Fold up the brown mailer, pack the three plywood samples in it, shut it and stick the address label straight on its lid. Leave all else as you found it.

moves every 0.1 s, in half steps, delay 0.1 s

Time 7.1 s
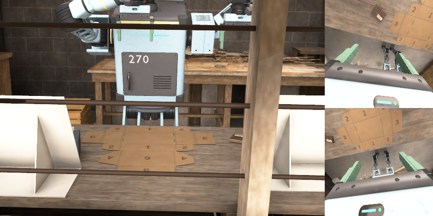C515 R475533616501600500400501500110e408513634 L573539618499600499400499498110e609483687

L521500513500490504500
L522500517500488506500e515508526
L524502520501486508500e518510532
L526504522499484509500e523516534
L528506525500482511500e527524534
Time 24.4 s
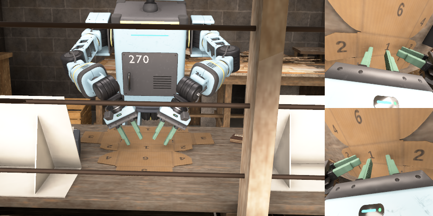C515 R478615569545589501411545499039e411557633 L498615570455589499411455499040e567549632

R474412522499500518530 L524414520499500483530e530428500
R438448548498500522500 L561450553500500478500e566436514
R406488570501500523500e399472523 L592488575501500476500e590456530
R390512574501500523500 L608512578503500475500e594472539
R381526569501500523500 L617528573502500478500e588482544
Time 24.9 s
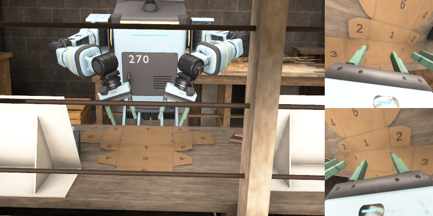C515 R463601581528596500404528499069e390547637 L513602582472596499404472499070e585534637

R382554555501500519500 L616554560503500481500
R396566537502500514500 L603564539501502487500
R412568528502500510500 L586568529502502488500
R438552517500498506500 L562554520501500493500
R468546511 L531544511500500496500
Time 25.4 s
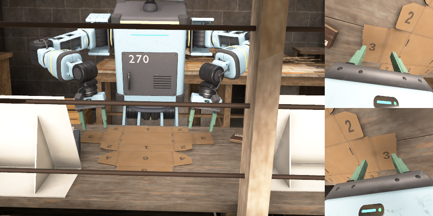C515 R435616593514599500401514499069e373550648 L541616594486599499401486499070e601538647

R495540504501500502500 L504538505e493510494
R511522500 L489524500
R517508499 L482508499
R515502500 L485504500
L491504499501500502500
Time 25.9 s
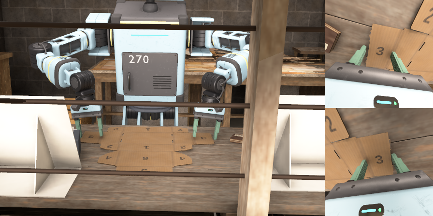C515 R434622594512599500401512499070e375553647 L541623595488599499401488499071e599539645

R504502498500500500500
hold
L494502500
R506500500 L491502499
R511498500 L489498500
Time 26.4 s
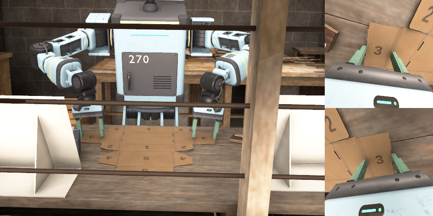C515 R435622594511599500401511499070e375553647 L541623595489599499401489499071e599539645

R513488499 L487488501
R515474500 L485474500
R520462500500500500500 L480462500500502500500
R524458501499500503500 L477458501501502497500
R530460500499500503500 L470460500499500498500
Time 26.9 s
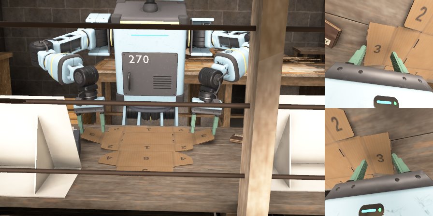C515 R437616594508600500400508500071e376550645 L540616595492600500400492499071e598536644

R535466501501498502500 L465466499499500498500
R541474500499498503500 L459474500501502497500
R545484499500500504500 L456484499500502496500
R545494499500500506500 L454494498500500494500e460488478
R548498500500500504500 L454498498500500494500e458490476
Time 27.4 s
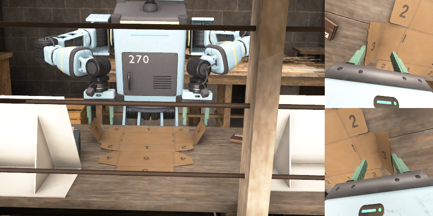C515 R446609594501600500400501499070e384547640 L530609595499600500400499499070e590532640

R546502500499500503500 L454502500e461498479
R541508500500500500492 L457508501500500500492
R534512499 L465512499
R529520501499500498486 L474520500501500502478
R518522501 L483522501
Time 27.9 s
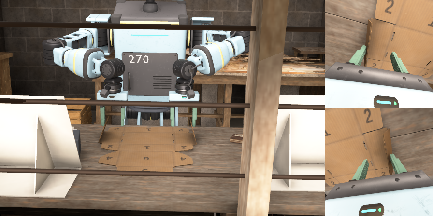C515 R456612594500600500400500500048e392548636 L520612595500600500400500499062e581533635

R503520501500500506485 L498520501500500494472
R461516499501500543500 L538516502500500459500
R428508500500500572484 L572510500501500430484e427478476
R441500499499500539500e518478492 L559502497500500459500
R471496499500500494480 L530496498500500504480
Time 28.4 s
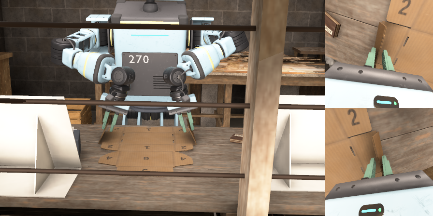C515 R447616594469595500405469500018e400546633 L529616595531595500405531499019e572531632

R488490498499500483500 L511490500498500516500
R501488502 L501488502
R508470499502500504500 L493470499501500497500
R514454498501500508500 L484454498501500493500
R526446500499500509500 L474448500499500492500
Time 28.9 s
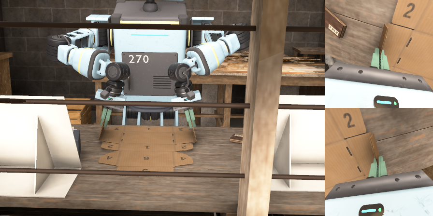C515 R446609594472596500404472499002e397542634 L530609595527596500404527499002e575528633

R537448500499500507500 L463450500499500492500
R541458500500500506500 L461456499500500494500
R539468499500500506500 L462468498501500493500
R524482501500500504500 L474482500
R511490500500500500540 L489490500500500500540
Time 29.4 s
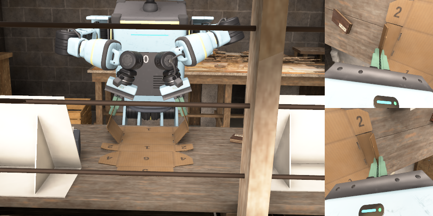C515 R455599594466594500406466499002e407537631 L521599595534594500406534499002e566524631

R502488499499500492540 L499488498499500509540
R498480496499502481540 L502480495500500520540e537486511
R494470490501502465526 L507468486499500535528e562488520
R491462473502500454538 L507462469500500546539e573500524
R498474434502500458500 L501474430501500543500e537516511
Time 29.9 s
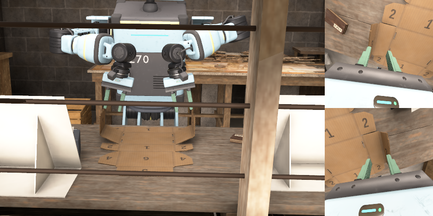C515 R454592591489599500401489499058e396536634 L522592592510599500401510499058e578522635

R505500398501500467500 L496500396500500532500
R507532397500500474500 L497530395499500524500
R501564415500500480500 L501562413500500520500
R496590454500500489500 L504590453498500512500
R492600486 L507602486e488554496
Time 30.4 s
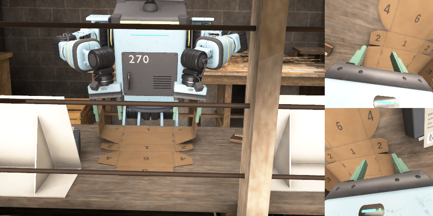C515 R455603569512599501401512500070e405545632 L522603569488599500401488499070e571536632

R492594501 L507594501e493544499
R494576502 L503574503500500500500e492538501
R503554501 L498554501
R512538502 L492538501
R516522502 L486522502
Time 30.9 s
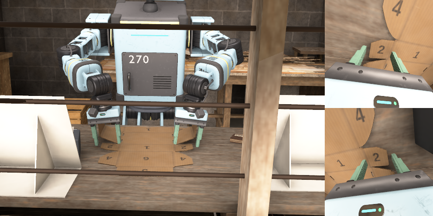C515 R455622569512599500401512500070e408555633 L522622569488599500401488499070e568546632

R518508501 L481508501
R515506500499500498500 L483504501
hold
hold
hold
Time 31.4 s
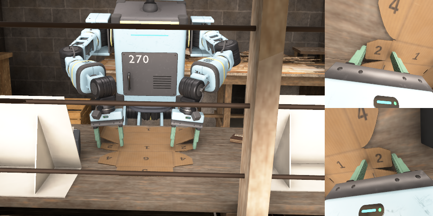C515 R456622569511599499401511500070e409555633 L520622569489599500401489499070e566546631

R512502502 L491502499
R513500501 L487500501
R513492501501498497500 L485492500501500502500
R515482500500498500500 L485484500500500500500
R520472500501498502500 L480472500499500498500
